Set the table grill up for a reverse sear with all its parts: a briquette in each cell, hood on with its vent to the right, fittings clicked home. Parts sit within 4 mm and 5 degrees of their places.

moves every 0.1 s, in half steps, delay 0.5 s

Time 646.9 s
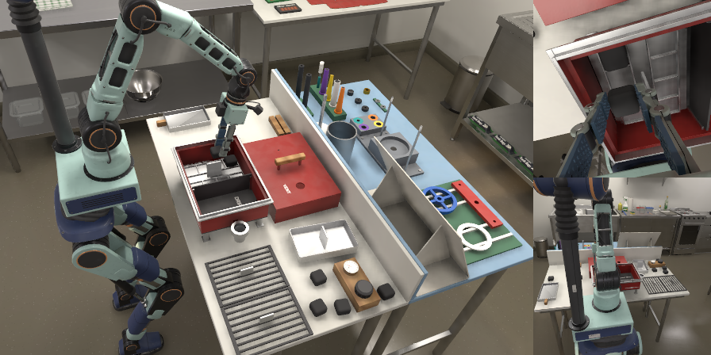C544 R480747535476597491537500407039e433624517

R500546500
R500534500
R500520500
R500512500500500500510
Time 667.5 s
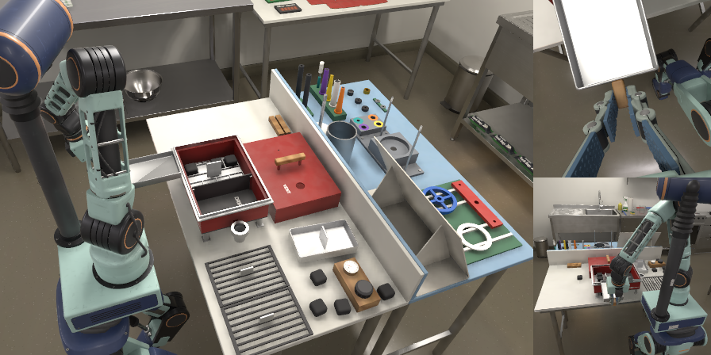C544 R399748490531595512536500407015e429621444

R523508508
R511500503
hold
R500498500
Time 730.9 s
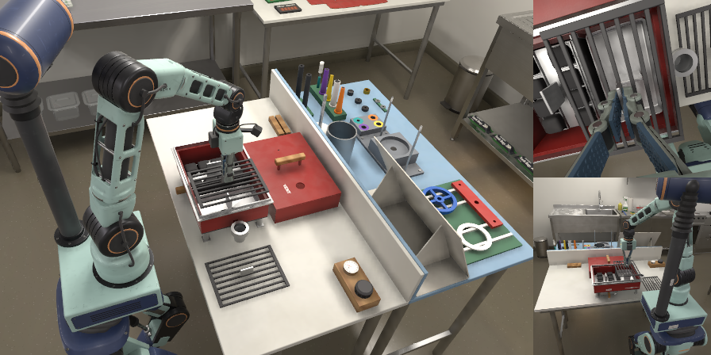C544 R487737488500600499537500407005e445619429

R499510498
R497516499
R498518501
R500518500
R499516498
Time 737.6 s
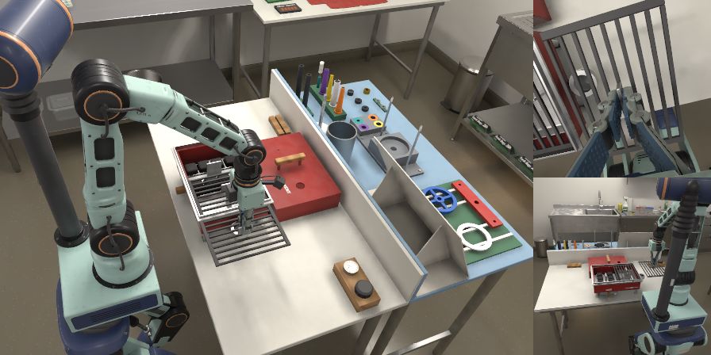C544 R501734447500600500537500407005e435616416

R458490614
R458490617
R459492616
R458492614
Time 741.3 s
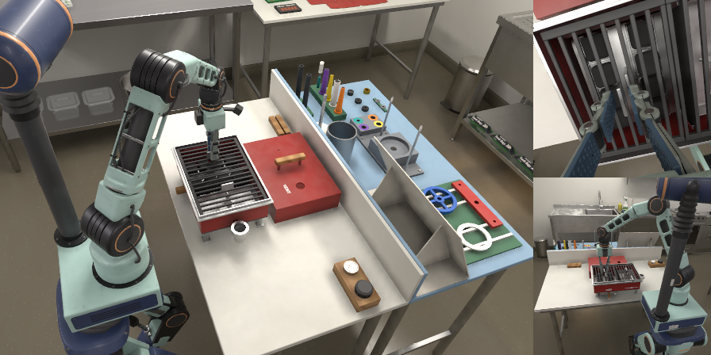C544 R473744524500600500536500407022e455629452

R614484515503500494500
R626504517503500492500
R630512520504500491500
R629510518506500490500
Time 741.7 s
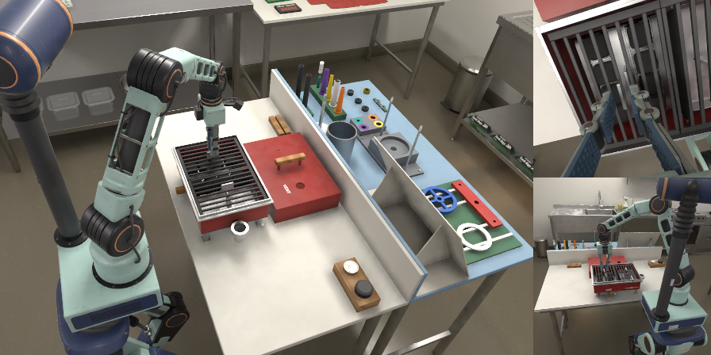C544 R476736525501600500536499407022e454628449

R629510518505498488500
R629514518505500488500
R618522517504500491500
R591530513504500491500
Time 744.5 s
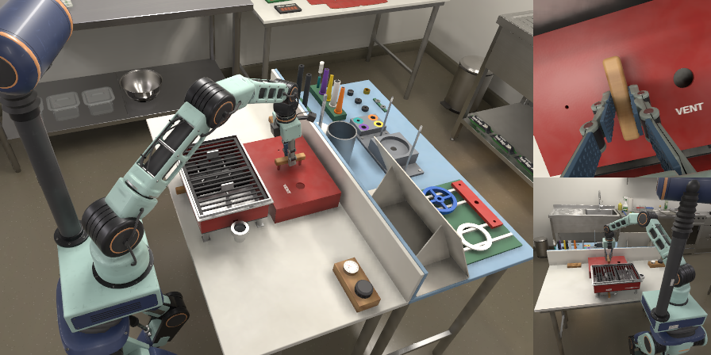C544 R538754533516599506537500407021e480652462

R456384480
R427404464
R401434453
R389456448
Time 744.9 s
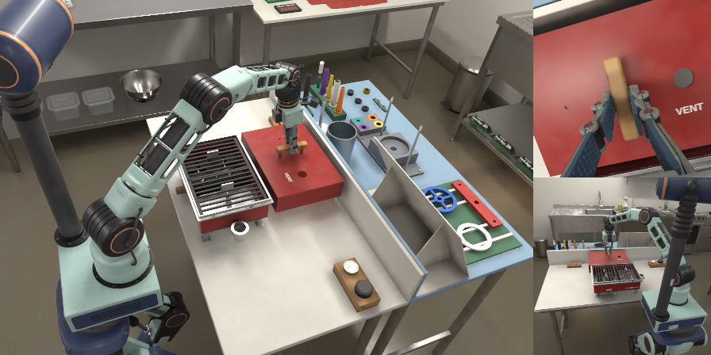C544 R538734533515599505537499407021e476646459

R383470444499500503500
R383468444
R383468444
R385474445
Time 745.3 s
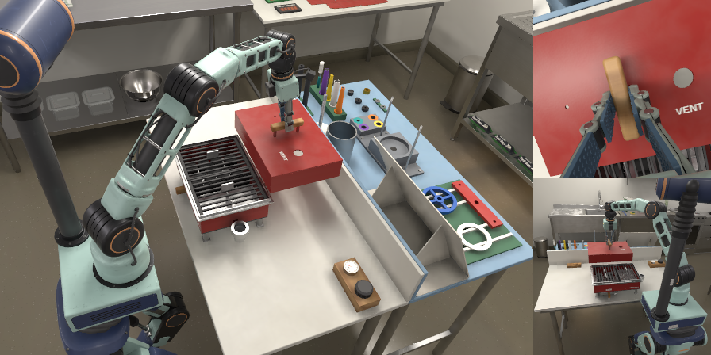C544 R526711528517598507537500407021e464631448

R395496451498500501500
R416520461
R451536476
R483536493
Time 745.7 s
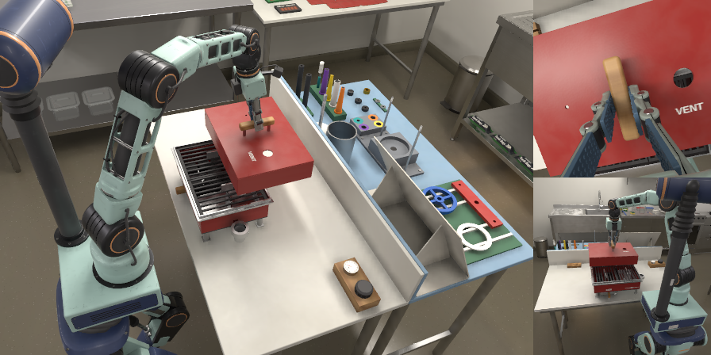C544 R501706516516598507537501407021e446620433

R499520503
hold
hold
R499494498
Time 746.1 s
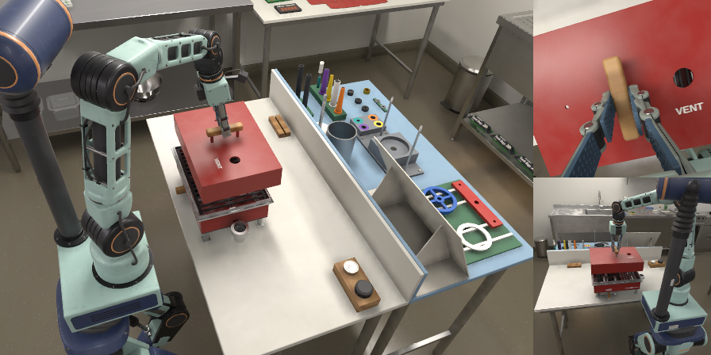C544 R481708506517598507537500407021e435616424

R499498498
R499510498
R499522498
R499530498
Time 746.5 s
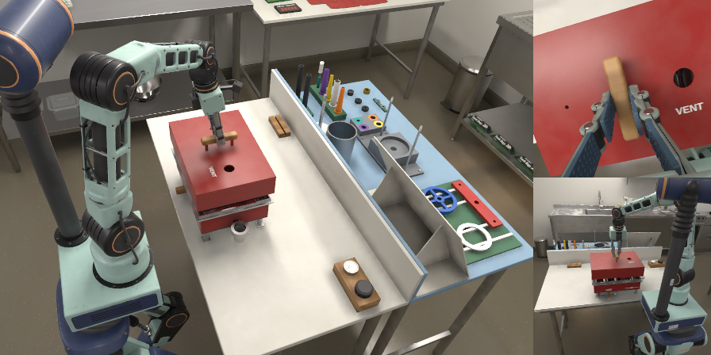C544 R480712506516599506537500407021e436616425

R500526500
R500520500
R499514498
R499506498
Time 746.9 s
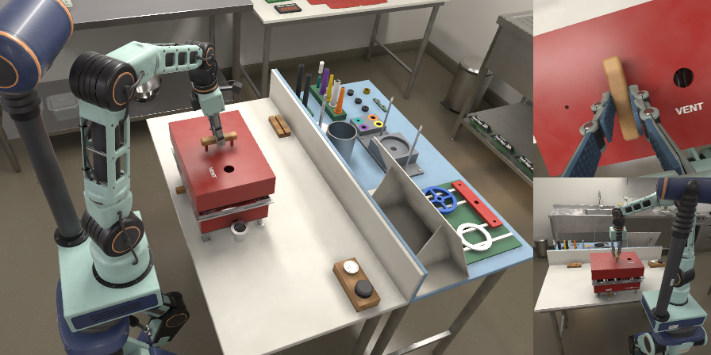C544 R480715506516599506537500407021e436617426

R499502498
hold
hold
R500494500
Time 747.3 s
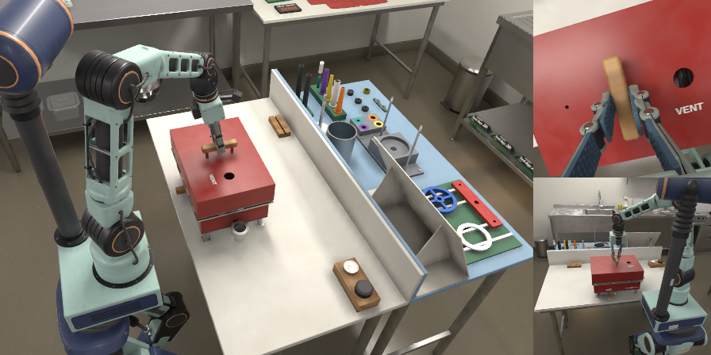C544 R480721506516599506537500407021e438617427

hold
hold
hold
R499500498500500500518
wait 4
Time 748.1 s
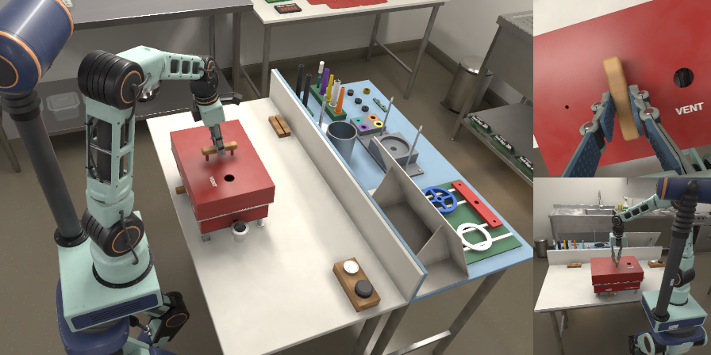C544 R480722506516599506537500407021e438617428

hold
R500492500
R500472500
R506450495500498500500
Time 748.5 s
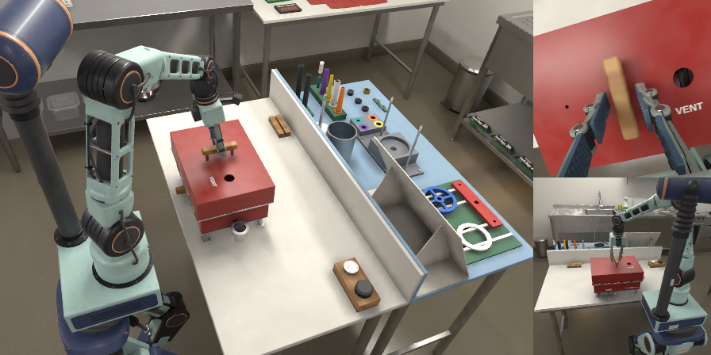C544 R480722506516599506537500407040e438617428

R522432482500496500500
R546440462498494501500
R572478444497492504500
R588516431497488504526
R592532427497488504500
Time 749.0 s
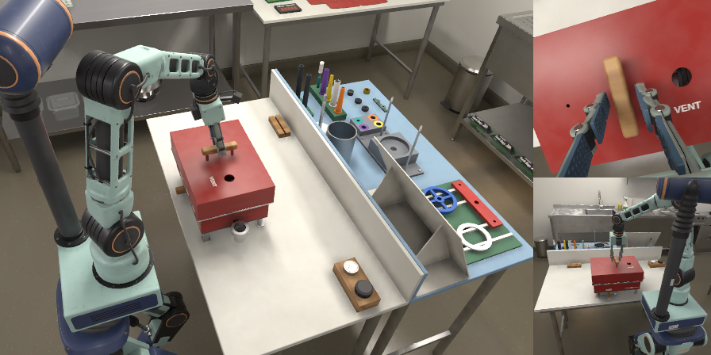C544 R480718506516599506537500407040e437617426

R594532426497488504500
R592530427495488503500
R594530426496488502500
R594532426496488502500
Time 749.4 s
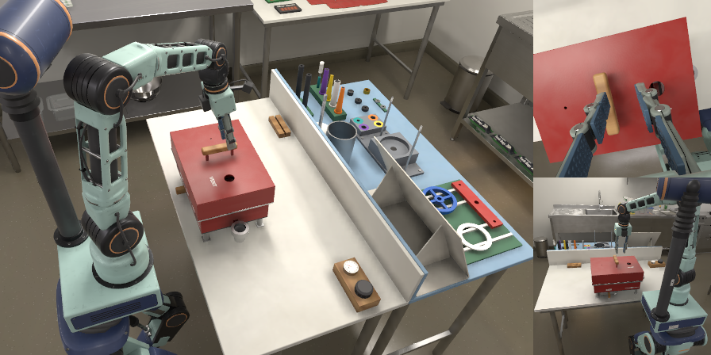C544 R492710496514599506542500409040e436616422

R592532427496488502500
R592532427496488502500
R592532425496488502500
R590532426496488502500
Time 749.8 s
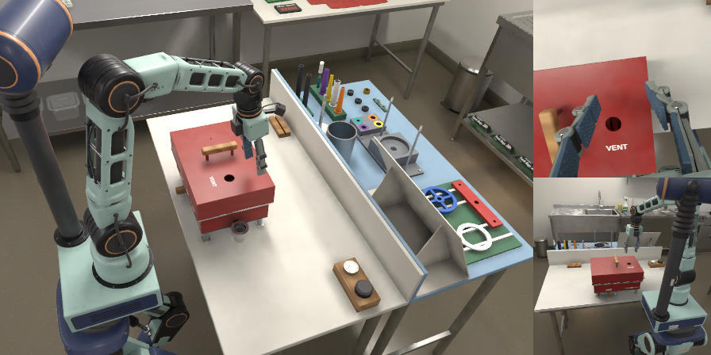C544 R512717480510599505551499414066e444617423

R591532427498488501500
R591532427498488501500
R591532427496488502500
R590532430496488502500
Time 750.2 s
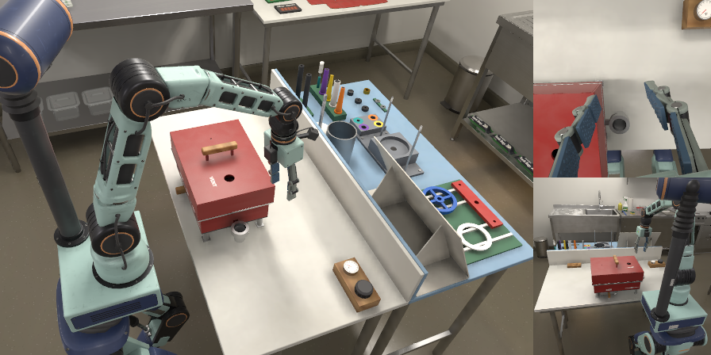C544 R533723464507600505559500419066e457621424

R592534429498488501500
R592534425498488501500
R590536426496488502500
R586540432496488502500
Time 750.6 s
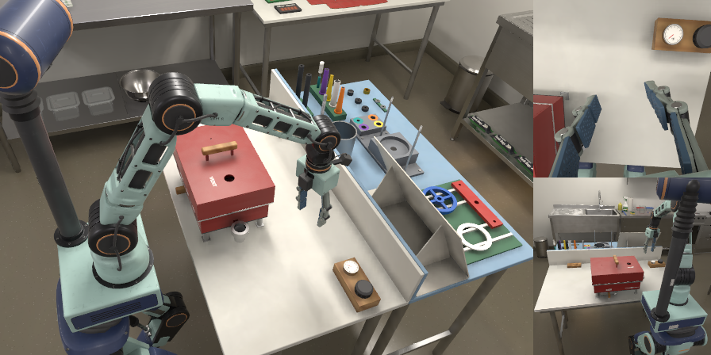C544 R553731447504600503566500425066e474629422

R579552440497488499500
R556570457499492498500
R533576473499496498500
R513562491
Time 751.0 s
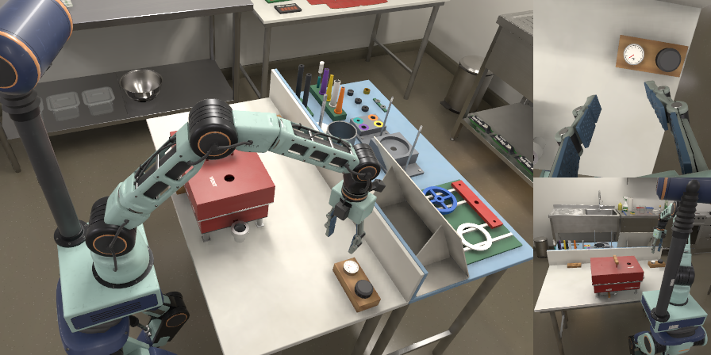C544 R573738431501600502573501432066e492643417

R504540500
R501516502
hold
R498500501
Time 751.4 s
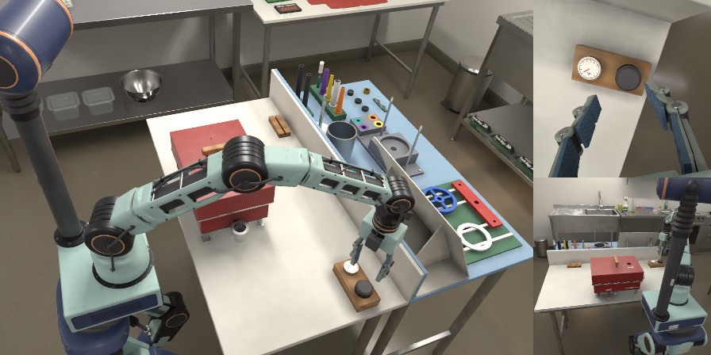C544 R587751419499600501578502438066e505659413

hold
hold
R499522503
R497542504
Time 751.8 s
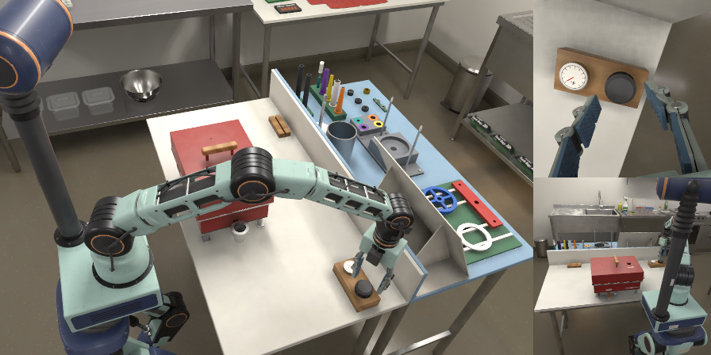C544 R589758418500600501578501438066e506661413

R499542503
R501530502
R500522500
R500516500500500500460
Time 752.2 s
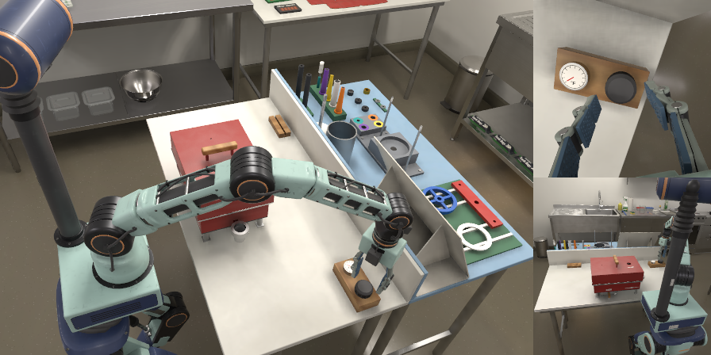C544 R588759418500600500578500438066e506661413

R500506500500500500460
R500500500499500498460
R500500500499500498460
R500500500500500500490
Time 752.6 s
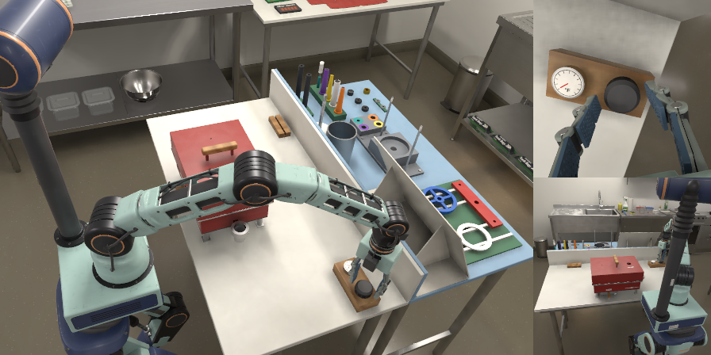C544 R588767419500600500578501438066e508664413

R500500500501500502490
R500496500500500500490
R500474500
R498446501
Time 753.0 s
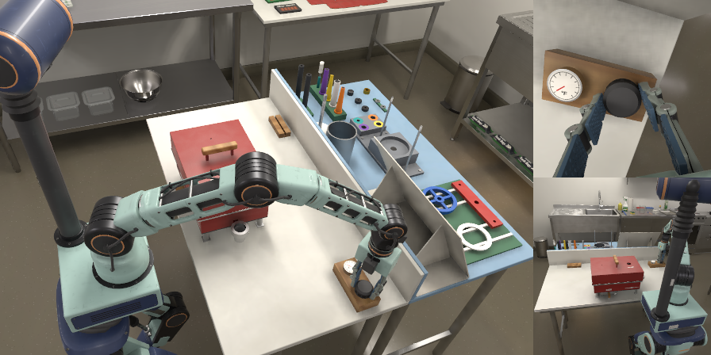C544 R588769419500600500578500438049e507664414

R491414505
R480394513
R457394530
R433412544
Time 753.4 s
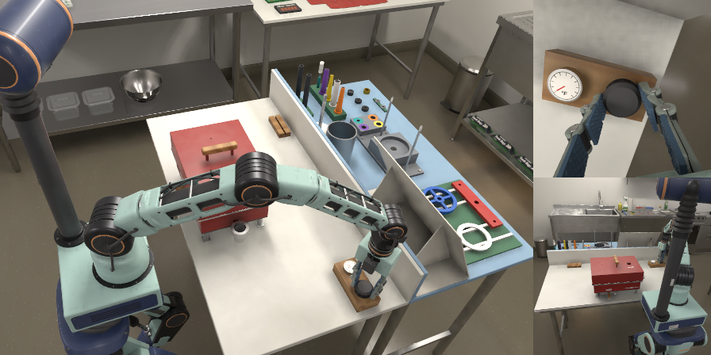C544 R588768419500600500578500438048e507663414

R413434557
R400454564
R396464568
R394466569500500504500
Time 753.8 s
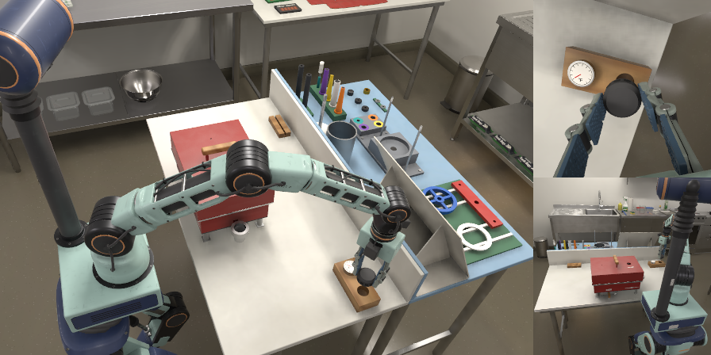C544 R585748421501600500578499438048e499650415

R396468568
R398470567
R394468569
R394466569
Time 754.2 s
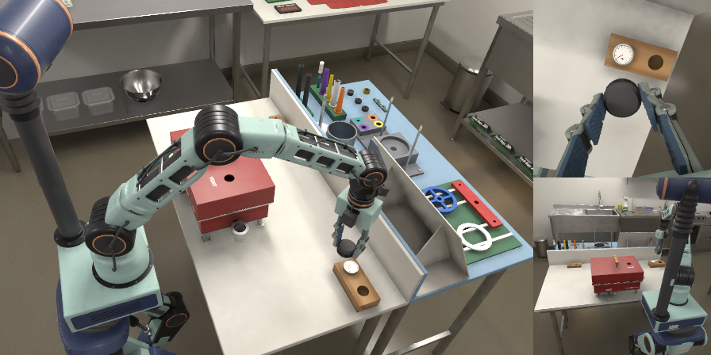C544 R565735434501600500578499438048e481633419

R394468569
R397468570
R395468571
R395468571
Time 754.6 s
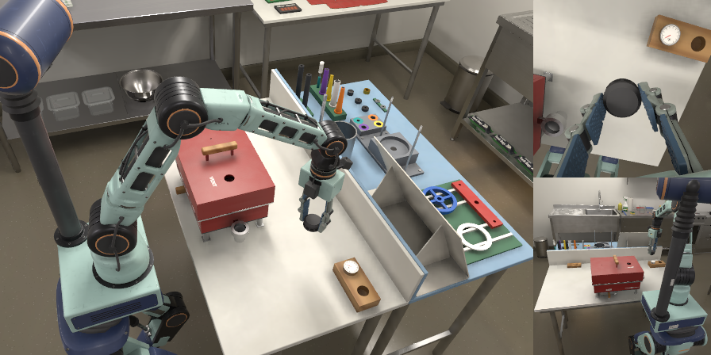C544 R543728449501600500578500438048e464623422

R398468567
R398472567
R407496560
R423520552
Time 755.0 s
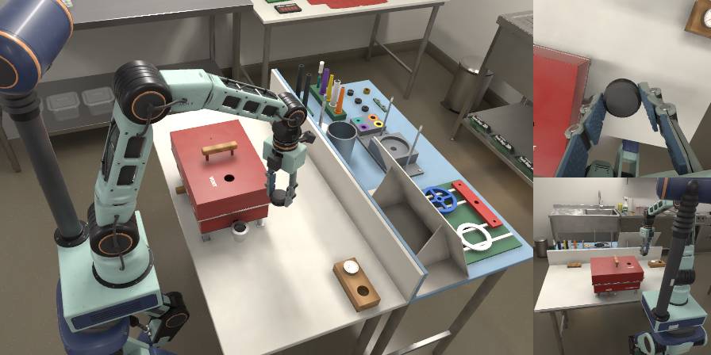C544 R519721464500600500578500438048e448618422

R457538530
R485542510
R498526501
hold
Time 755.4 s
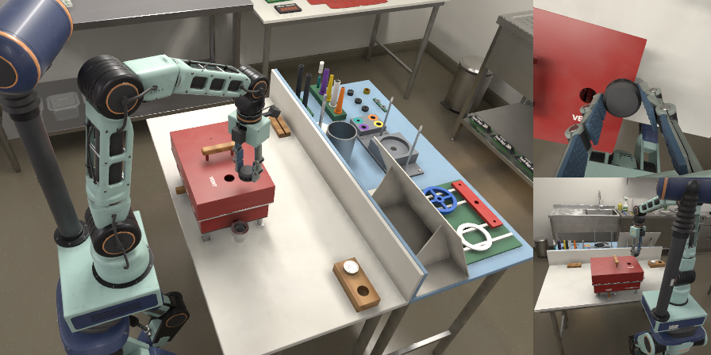C544 R497715479500600500578499438048e438616421

R502500499
hold
hold
hold
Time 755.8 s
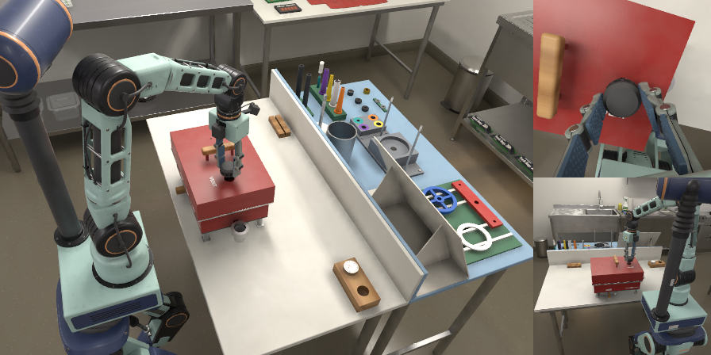C544 R489723484499600500578500438048e439616422

R501504502
R502508504
R501514502
R500514500
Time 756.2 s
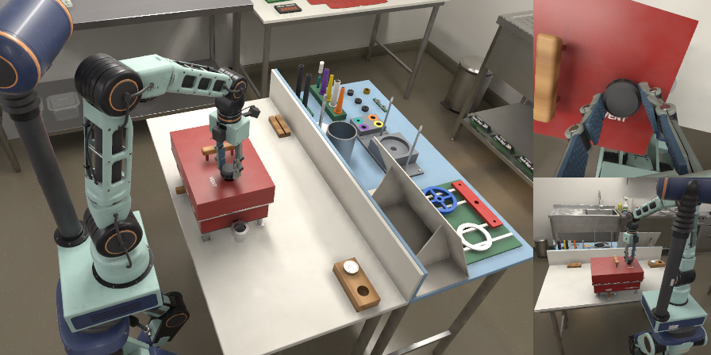C544 R489723484500600500578500438048e439616422

R500510500
hold
hold
hold
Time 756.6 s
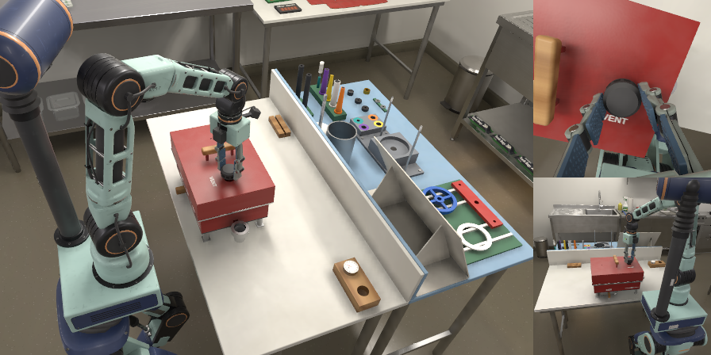C544 R489725484499600500578500438048e440617423

R500504500
R500512500
R500514500
R500512500
R500510500
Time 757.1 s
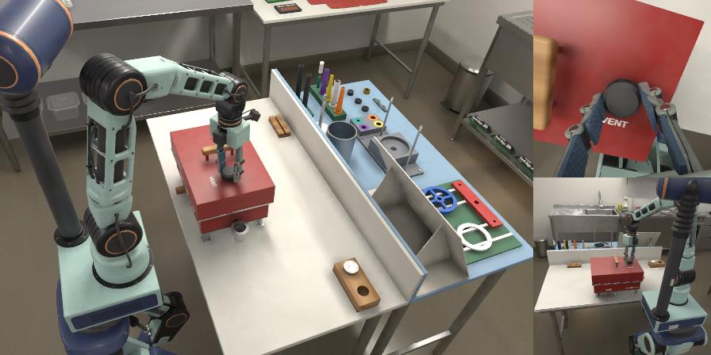C544 R489726484500600500578500438048e440617424

R502510499500498500500
hold
hold
R500506500
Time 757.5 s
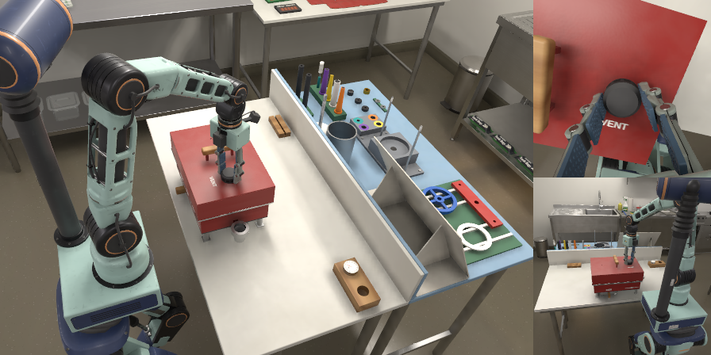C544 R489728484500600500578500438048e441617424

R500502500
R500500500
R500496500
hold
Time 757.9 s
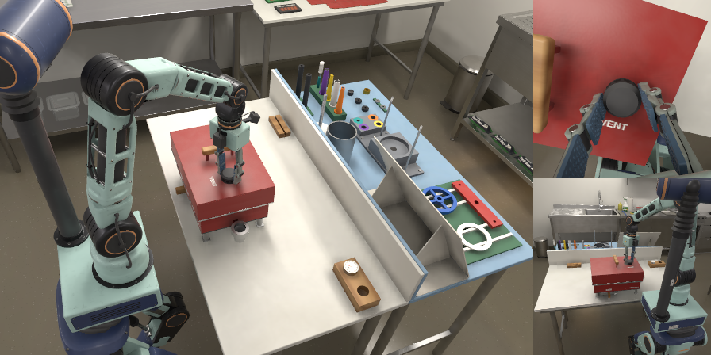C544 R489728484500600500579500438048e441617424

hold
R500500500
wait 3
R500500500500500500514
hold
hold
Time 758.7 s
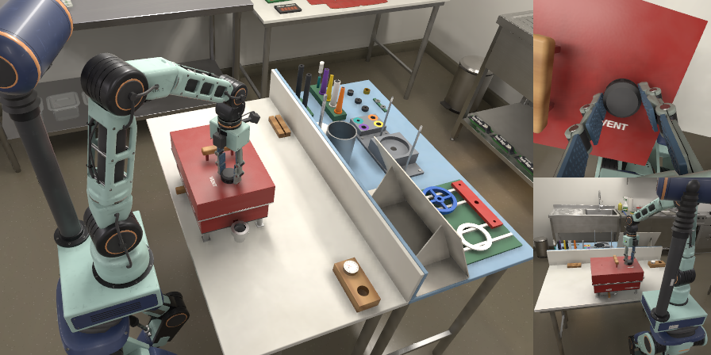C544 R489728484500600500579500438048e441617424

hold
R500490500
R500466500
R511444494
R535432481
R564448466
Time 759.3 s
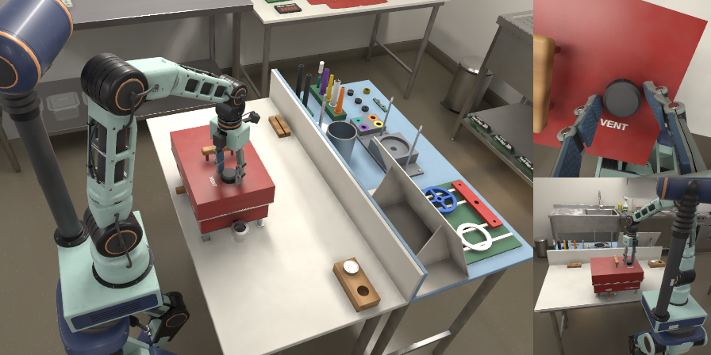C544 R489728484500600500579500438062e441617424

R590488453
R603526446498500501497
R609538445
R610538442
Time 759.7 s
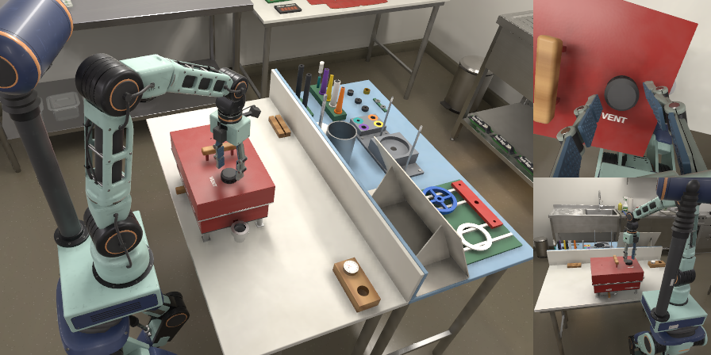C544 R491719483500600500579500438062e438616421

R607538441
R608538443
R608536443
R608536443
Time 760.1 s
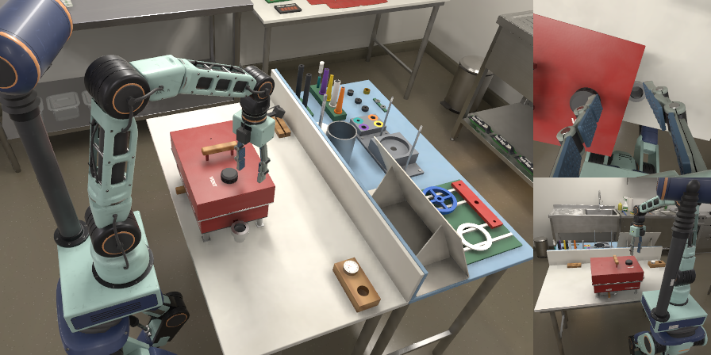C544 R511718473499600500579501438059e448618423

R608536443
R609538445
R610538442
R606542444
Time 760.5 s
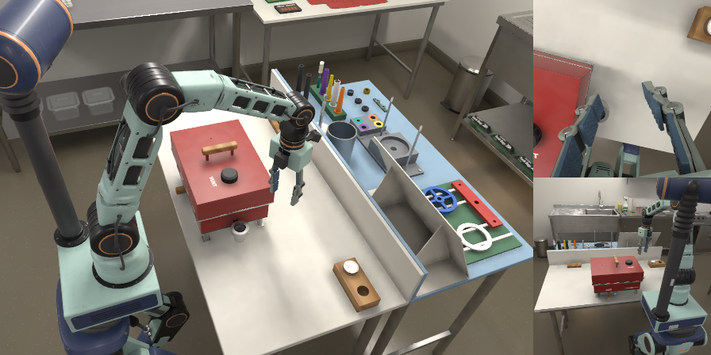C544 R535726460499600500579501438059e465624425

R603554446
R586568457501502497500
R559584471
R533586485
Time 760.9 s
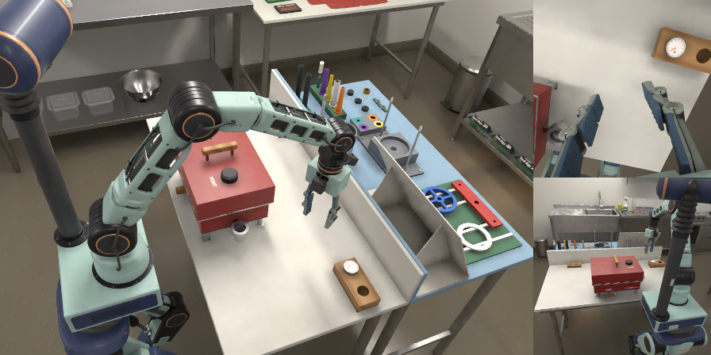C544 R558734448498600500579501438059e483635423

R513572495
R503544501
R498518501
hold
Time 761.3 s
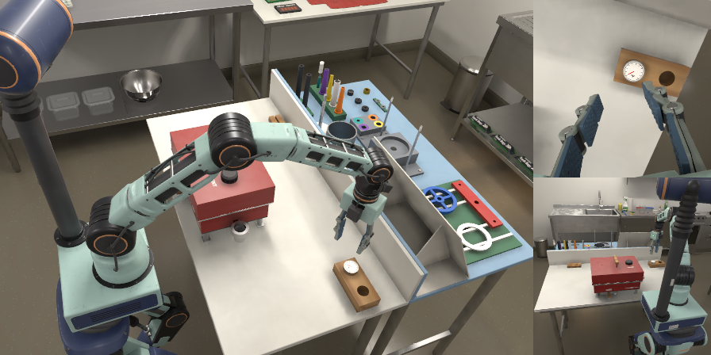C544 R579747437498600500578502438059e499651421

hold
hold
R499518503
R497536504499498498500
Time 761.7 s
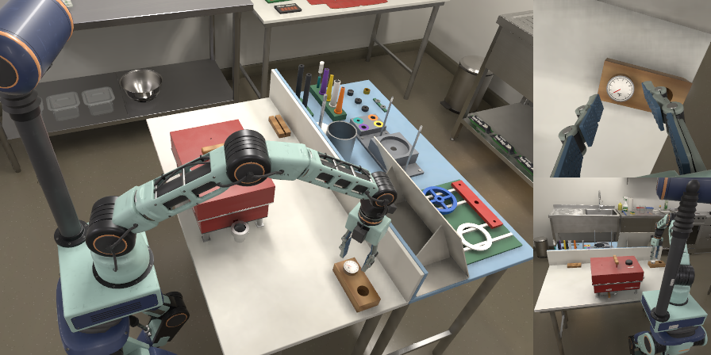C544 R581760435499600500578501438059e502656421

R499536503
R501524502
R500518500
R498514501500500500460
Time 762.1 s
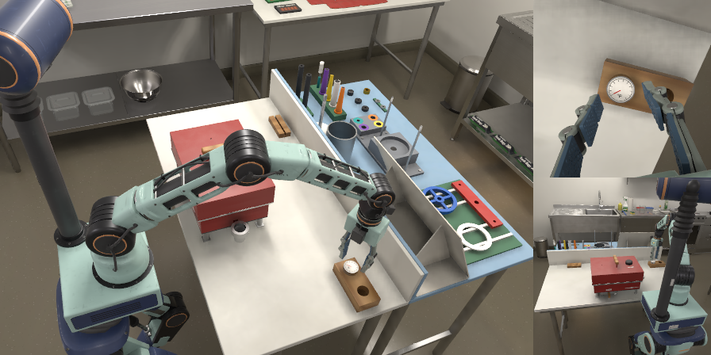C544 R581760436500600500578500438059e503656421

R500506500500500500460
R500500500500500500460
R500500500500500500460
R500500500500500500460
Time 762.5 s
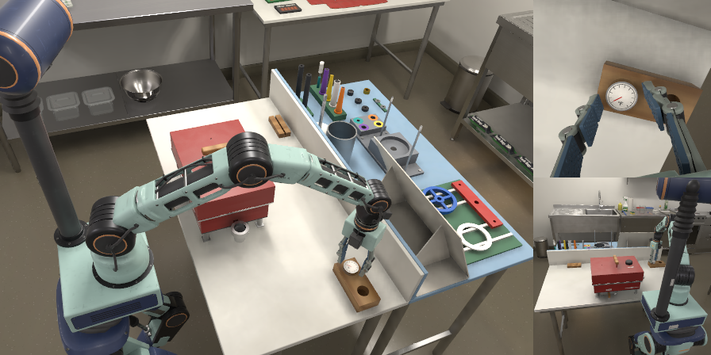C544 R581767436500600500579500438059e504659422

R500500500500500500490
R500496500500500500490
R500474500500500500490
R500446500
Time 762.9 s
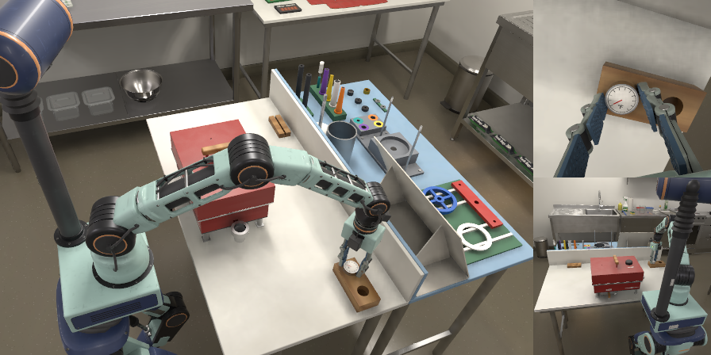C544 R581769436500600500579500438043e504659422

R497416504
R490394507
R478386518
R464388530
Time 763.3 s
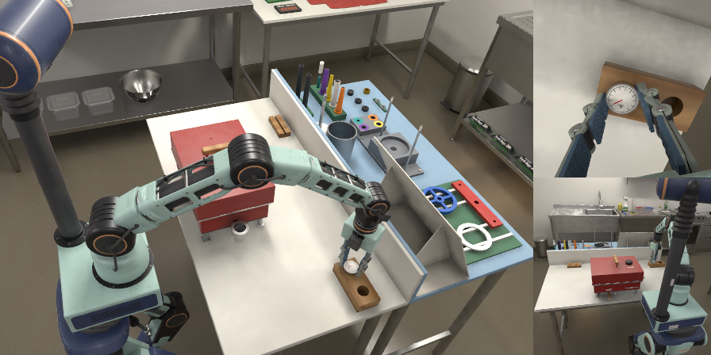C544 R581768436500600500579500438042e503658422

R446400544
R430414557
R418434568
R412452573
